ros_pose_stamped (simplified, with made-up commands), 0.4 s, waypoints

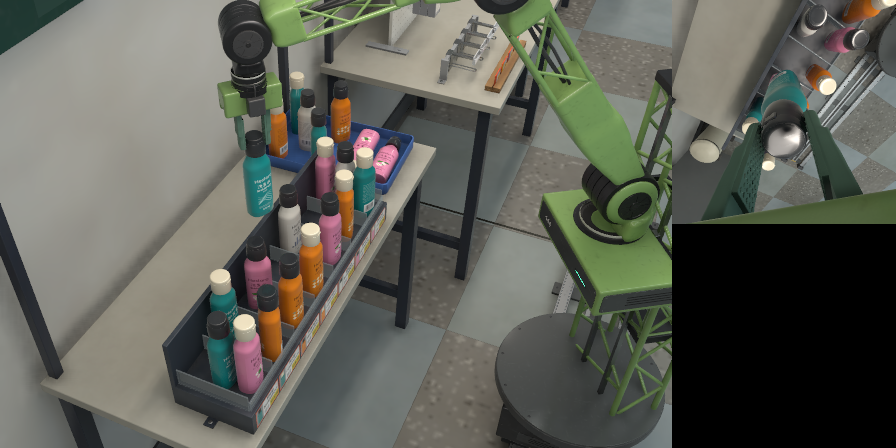R 908 41 467, 0 0 -100, -98 -21 0, 39. Base. Camera 960 1293 1374, -13 -73 -67, -99 17 0
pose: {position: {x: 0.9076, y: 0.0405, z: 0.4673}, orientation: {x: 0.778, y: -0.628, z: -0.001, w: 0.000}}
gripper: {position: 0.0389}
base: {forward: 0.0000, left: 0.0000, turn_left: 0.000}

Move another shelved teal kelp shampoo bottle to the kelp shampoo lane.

pose: {position: {x: 0.9950, y: 0.1621, z: 0.4670}, orientation: {x: 0.824, y: -0.566, z: 0.000, w: -0.002}}
gripper: {position: 0.0304}
base: {forward: 0.0000, left: -0.0001, turn_left: 0.000}
